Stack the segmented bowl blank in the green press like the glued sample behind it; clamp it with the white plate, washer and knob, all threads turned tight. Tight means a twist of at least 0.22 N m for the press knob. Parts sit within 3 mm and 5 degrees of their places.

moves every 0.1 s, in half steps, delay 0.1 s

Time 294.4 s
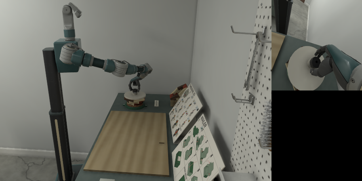C520 R499660686499600501410499543052t515513625i524580626m507580625r490540566l479539560e474594615

hold
hold
hold
hold
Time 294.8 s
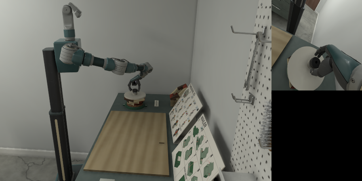C520 R499660685500600501405499532052t515513625i524580626m507580625r490540566l479539560e473593622

Rt500502500i500497500m500498500
Rt500505500i500494500m500495500
Rm500495500
Rt500505500i500494500m500495500
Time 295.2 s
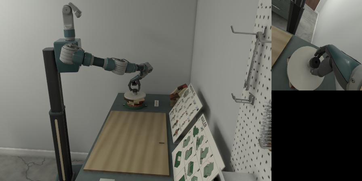C520 R499660685500600500405500532046t515515625i524576626m507577625r490540566l479539560e473593622

Rt500499500i500493500m500495500
Ri500493500m500495500
Ri500498500m500495500
Rt500502499i500497499m500499499
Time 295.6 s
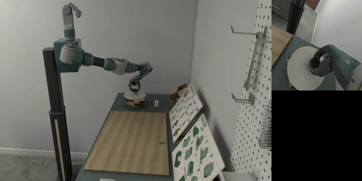C520 R499659685500600500405500532041t515515625i524570626m507571626r490540566l479539560e473593622

Rt500508499i499495499m500498499r500500499l500500499
Rt501514498i499492498m499495498r500500497l501500497
R498498501500504500500t501515498i499491498m499493498
R498500501500540500500i499490498m500492498r500500497l501501497e511504453
R498500501499584498500t501511498i499491498m500494498r500500497l501501497
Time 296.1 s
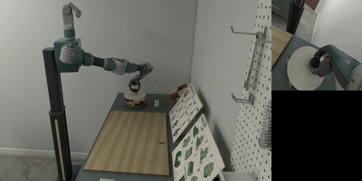C520 R499660685500600500406500533038t515517624i524570626m506571625r490540564l479539557e473593622

R500498500500604500500t500513498i498491498r500500497
R500498500503608501500t501515498i498490498m500493498r500500497l500500498e505504386
R501498502503600501500t502516498m500492498r500500497l500500498
R501498502502588499500t503516497i498489497l500500498
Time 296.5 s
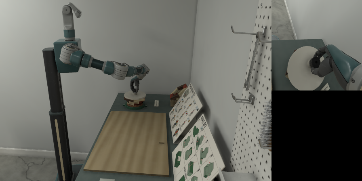C520 R500660686500600499449501586038t514517624i524569626m506570625r490540561l479540554e475595599

R499498503502578499500r500501497l500501498
R498498501502572499500
R498498501502566499500
R498498501500564500500
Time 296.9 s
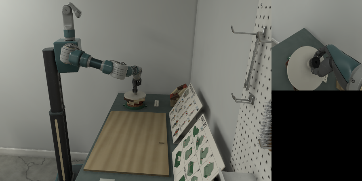C520 R500660686500600499507501600037t514518624i524569626m506570625r490541557l479541552e475590587

R497498502500568500500r499501499l500501499
R497498502500572500500
R498498501500576500500
R498498501499588498500
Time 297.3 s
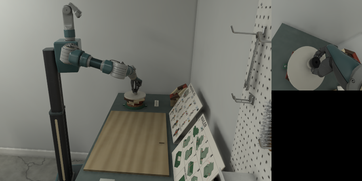C520 R500660686499600500555501584037t514518624i524569626m506570625r490542556l478542551e475591586

R498498501499602498500
R498498501499610498500
R498498501499610498500e487538588
R497498499500610500500
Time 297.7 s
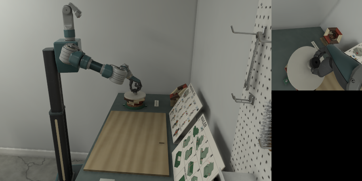C520 R501660685499600500596501527037t514518624i524569626m506570625r490542556l478542551e472602596

R497498499500610500500t504516497r500501499e478530601
R496500500498612501500e480508604
R494500501498610501500e489474603
R494500501498610501500e493452599
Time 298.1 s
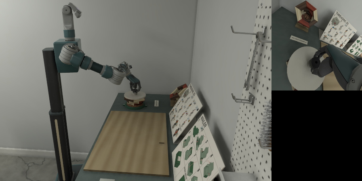C520 R501660685500600501585501448037t515517624i524569626m506570625r490542556l478542551e469607616

R494498501498610501500e487456593
R494498501498610501500e479462588
R494500501499608503500e475464581
R495498503501574502500
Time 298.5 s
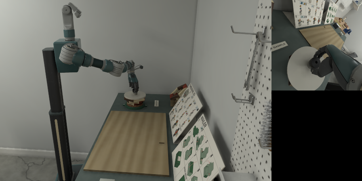C520 R500660684501600500520500402037t515517624i524569626m506570625r490543556l478542551e466598634

R497498502500530500500
hold
hold
R497498502501492502500t502510499i499493499m500495499
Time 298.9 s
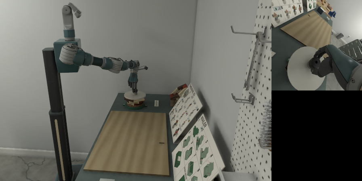C520 R500660685501600500487500401037t515517624i524569626m506570625r490543556l478542551e464595641

R497498502501478502500t500502500i500499500m500499500
R498498504500444500500t500499500i500501500m500501500e519492470
R499500503500412500500t499498500i500501500m500501500
R499500503498396501500t500498500i500501500m500501500
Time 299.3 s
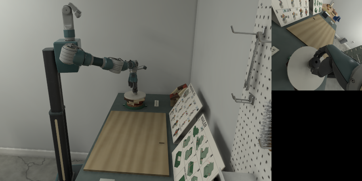C520 R500660685501600500507500400040t515517624i525571626m506572626r490543556l478542551e466595637

R497500502498392501500t500497500i500502500m500502500e529496430
R497498502500394500500t500494500i500509499m500509499r500499502l500499502e521520416
R497498502500396500500t500497500i499508499m500509499r500499503l500499503e518518411
R498498501499396498500t500499500m500505500r500498507l501497504
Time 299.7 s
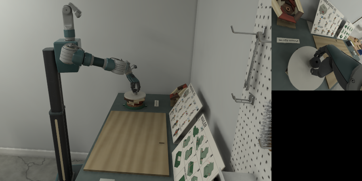C520 R501660685500600500576500435047t515513624i525575626m506576626r490542556l478541551e472595621

R498498501499394498500t500502500l501499505
R497498502500394500500r500499503e517464414
R497498502500396500500r500500502l500500503
R497500502500396500500r500500502e509460426
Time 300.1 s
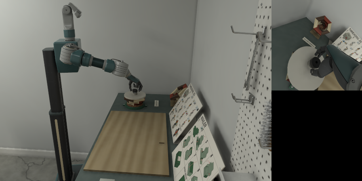C520 R501660685500600499600500508053t515513624i524580625m506581626r490540563l479540557e476591603

R497502502500398500500r500500502l500500502
R497498502500408500500r500500502
R498500501500420500500e506452482
R499500503501428502500r500500501
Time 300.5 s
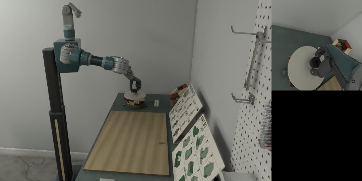C520 R500660685500600499567500574052t515513624i524580625m506581626r490540565l478539559e477583590

R500498504501440502500
R502496503500448500500
R501498502499452498500e499516503
R499498503499452498500e493562488
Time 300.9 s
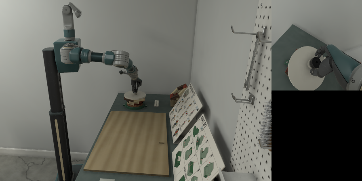C520 R500660686500600499526501597052t515513624i524580625m506581626r490540566l478540559e479573592

R496500500500442500500e485592488
R497500499500432500500e482596509
R496500500500432500500e481584530
R494500501500456500500
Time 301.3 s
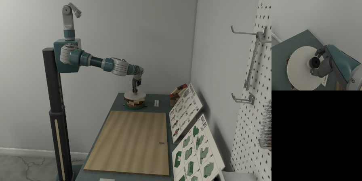C520 R500660686500600500483500599052t515513624i524580625m506581626r490540566l478540559e476589591

hold
hold
hold
hold
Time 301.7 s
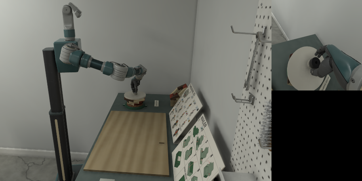C520 R499660686500600500464500593052t515513624i524580625m506581626r490540566l478540559e475594594

hold
Rt500505500i500495500m500495500
hold
Rt500505500i500495500m500495500
Rt500499500i500495500m500495500
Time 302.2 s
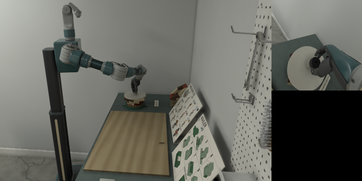C520 R500660686500600500465500593046t515516624i524577625m506577626r490540566l478540559e475594594

Rm500495500
Ri500496500m500495500
Ri500496500m500494500
R498500501i500496500m500500499
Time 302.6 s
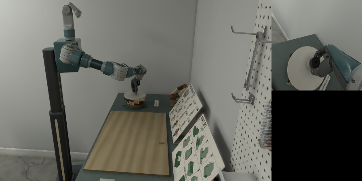C520 R500660686500600500465500593042t515515624i524572625m506572626r490540566l478540559e475594594

Ri500499500
Rt501507500i500499500m500496499
Rt501512499i499496499m500493499r500500497l501500498
hold
R498500501500516500500t501511498i499495499m500493498r500500497l501500497
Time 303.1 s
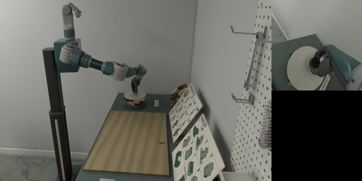C520 R500660686500600500464500593039t515517625i524570625m506570626r490540564l479540558e475594594

R498500501499546498500r500500497
R500500500499568498500t500511498i499495499l501500498
R498500501500572500500r500500497l500500498
R498500501501568502500t500512498i499493498m500492497l500500498e501486478
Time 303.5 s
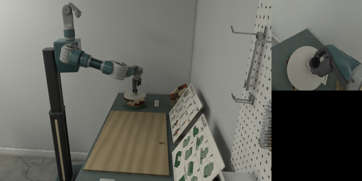C520 R500660686500600499500501600038t515518624i524570625m506570626r490540561l479540555e475592589

R498500501501566502500t501514498m500491497r500501497l500500498
R498500501500568500500t502515498l500501498
R498500501500574500500r500501498l500501498
R498500501500580500500i499493499
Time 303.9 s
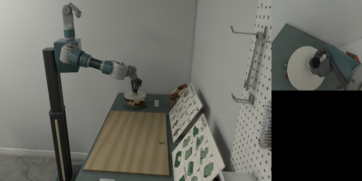C520 R500660686500600499549501587038t514518624i524570625m506570625r490541558l479540553e475591586

R498500501500592500500r500501499l500501499
R498500501500602500500
R498500501500608500500e488544571
R498500501500608500500r499501499
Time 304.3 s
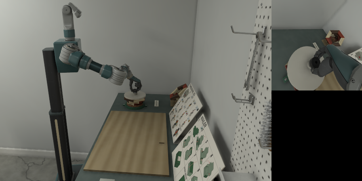C520 R501660685499600500594500535038t515518624i524570625m506570625r490542557l478541552e472601592

R497500499500608500500e482532596
R497500499498608501500
R496502500498608501500e479510603
R493502500498608501500e489478601
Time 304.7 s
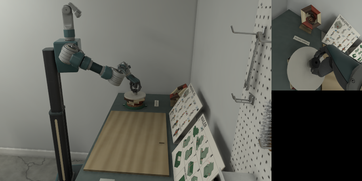C520 R501660685500600501590500457038t514517624i524569625m506570625r490542556l478542551e468608611

R493502500499608503500e496452596
R494502501499608503500r500501499l500500499e493446591
R494502501499608503500t502514498i499494499e485452587
R494502501501608502500t503516497e477460580
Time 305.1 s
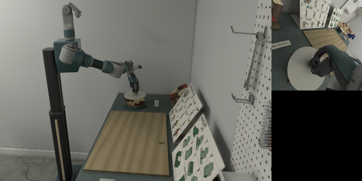C520 R501660685501600500531500405038t514517624i524569625m506570625r490543556l478542551e467601630

R494500501501578502500
R494500501501534502500
Rt503515497i499493498m500490497
hold
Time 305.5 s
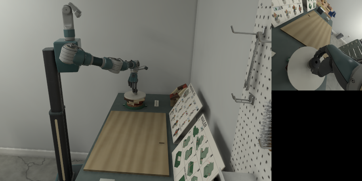C520 R500660685500600500486500401037t515518624i524570626m506570625r490543555l478542551e464596641

Rt502513498m500491498
R497500502500494500500t501506500i500497500m500496499
R497502502500486500500t499500500i500500501m500501500
R498500501500456500500t499499500i500501500e517494475
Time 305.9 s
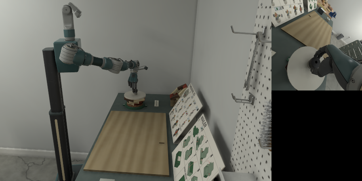C520 R500660685500600499490499401039t516517625i524571626m506571625r490543555l478542551e464596641

R499500503500420500500t499498500i500501500m500502500
R501500502500400500500t500497500i500501500m500502500
R500500500500394500500t500496500i500503500m500503500
R498500501500394500500t500496500i499508500m500508500r500498504l501499504e525510419
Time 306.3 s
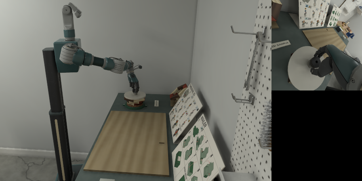C520 R500660685500600500548500412044t515515625i524573626m506574626r490543555l478542551e469594632

R498498501500396500500t500499500r500499503l500499503e516526412
R498498501499396498500i500504500m500504500r500498507l501498506
R498498501499394498500r500499504l500499503
R497498502500394500500e520464415
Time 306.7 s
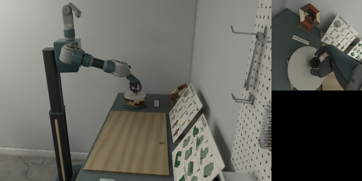C520 R501660685500600499596500473053t515513624i524580626m506581626r490541561l478540555e474596614

R497500502500396500500r500500502l501500502
R497500502500396500500r500500502l501500502e509464424
R497500502500396500500r500500502
R497498502500404500500r500500502l500500502e505454452
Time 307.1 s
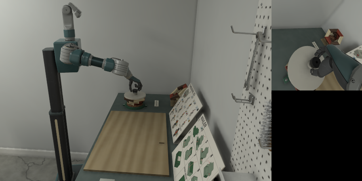C520 R500660686500600499587500549053t515513624i524580626m506581626r490541564l479539558e477588596

R498498501500416500500
R499498503501424502500
R499500503501436502500r500500501
R502498503500448500500
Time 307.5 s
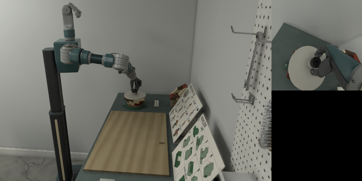C520 R500660685500600499541501591053t515513624i524580626m506581626r490541565l478539560e478578590

R501498502499452498500
R499498503499452498500e495540492
R498498501500446500500e488584489
R497500499500436500500e482600502
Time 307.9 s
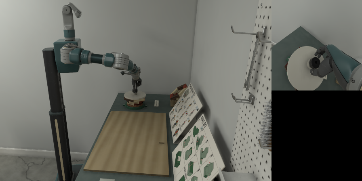C520 R500660686500600499506501600053t515513624i524580626m506581626r490541566l478539560e478577591

R497500499500430500500e481590526
R494502501500448500500
R495500503500476500500
Re497510507
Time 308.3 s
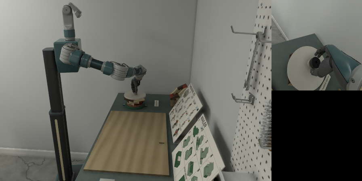C520 R500660686500600500465500594053t515513624i524580626m506581626r490541566l478539560e475594594

hold
hold
Rt500501500i500498500m500498500
Rt500505500i500494500m500494500
hold
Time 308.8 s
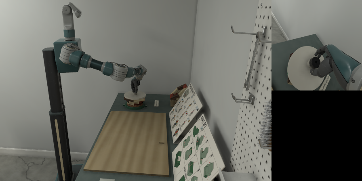C520 R500660686500600500464500593052t515513624i524580626m506580626r490541566l478539560e475595594

Rt500505500i500494500m500494500
Rt500499500i500493500m500494500
Rt500499500i500493500m500494500
R497500502m500494500
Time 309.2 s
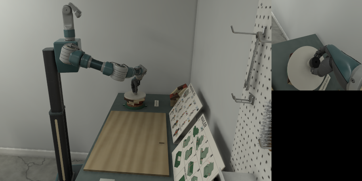C520 R500660686500600500464500593041t515517625i524572626m506573626r490541566l478539560e475595594

Rt500506500i499496499m500498499
Rt501513498i499494498m500497498r500500497l501500498
Rt501519496i499492497m500494497
Rt501517497r500500497l501500497
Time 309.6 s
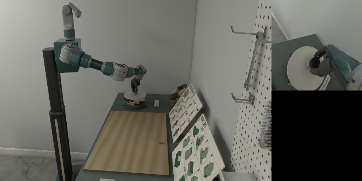C520 R500660686500600500464500593039t515517625i524570626m506570625r490541565l479539559e475595594

R498498501500522500500t501517497i499489498m500491498r500500497
R499498503500552500500l501500498
R498500501499570498500r500500497l501500498
R498500501500572500500
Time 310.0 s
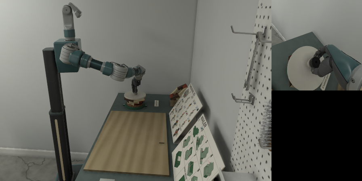C520 R500660686500600500482500598037t515518624i525570626m507570626r490540562l479539556e475594590

R498500501500568500500t502517497m499491497r500500497l500500498
R498500501500566500500
R498500501500568500500t503517497r500501497l500500498
R498500501501576502500
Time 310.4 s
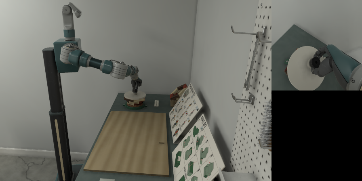C520 R500660686500600499533501595037t514518624i525569626m506570626r490540559l479539554e475590586

R498500501500584500500
R498500501500594500500t503517497r499501499l500501499
R498500501500602500500
R498500501500608500500e487544574
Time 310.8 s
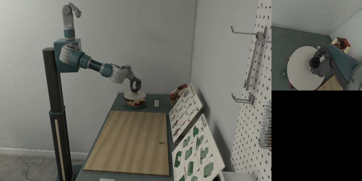C520 R500660686500600500581500558037t515518624i525569626m506570625r490541557l479540552e473599589

R497500499500610500500r500502499l500501499
R497500499500610500500e480532597
R497500499498608501500
R496500500498608501500e481502601
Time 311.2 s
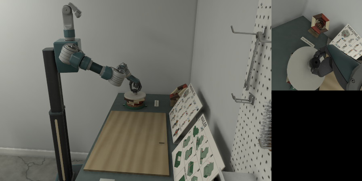C520 R501660685500600501598500481037t515517624i525569626m506570625r490543556l478541551e469607606

R494502501499608503500e493468599
R494502501499608503500e495452595
R494500501499608503500e490450591
R494500501499608503500e484450585
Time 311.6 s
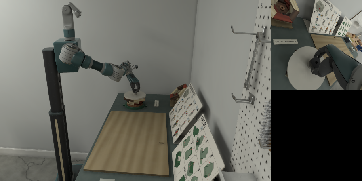C520 R501660685501600501555500416037t514517624i525569626m506570625r490543556l478541551e467603626

R494500501499604503500e477456578
R494500501501570502500t505518497m500492498
R494500501501528502500
hold
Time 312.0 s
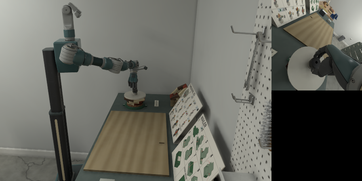C520 R500660685501600499489499401037t514518624i525569626m506570625r490543556l478541551e464596641

hold
R497500502501492502500t502514498i498492498m500494498
R497500502500478500500t501505499i499497499m500498499
R499500503500444500500t499499500i501500500m500501500
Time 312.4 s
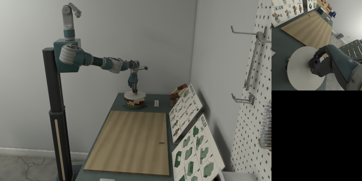C520 R500660685500600499489499401037t516518625i524570626m506570625r490543556l478541551e464596641

R499500503500412500500t499498500i501500500m500501500e531490448
R499500503500398500500t499497500i500501500m500501500
R498500501500394500500t499497500i499501500m500501500e532496426
R497500502500394500500t499495500i499505500m500505500r500499501l500500501e521522416
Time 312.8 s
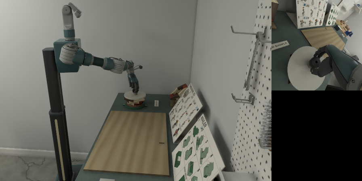C520 R501660685501600500544499410042t516516624i525572626m506573626r490543556l478541551e470594631

R498498501500394500500t500495500i499510499m500509499r500498504l500500503e518518411
R498498501500396500500t500498500i500508499r500499503l500499503
R498498501499396498500t500501500m500503500r500498506l501498505
R497500502499396498500t500502500i500501500r500499504l501499503e518464416
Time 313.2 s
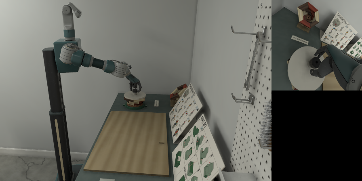C520 R501660685500600500595500469055t515511624i524580625m506581625r490542559l478541553e474595612

R497500502500394500500i500499500r500500504l500500503
R497498502498394501500r500500502l500500502e509460426
R498498501500398500500r500500502
R498500501500408500500r500500502l501500501e506456464
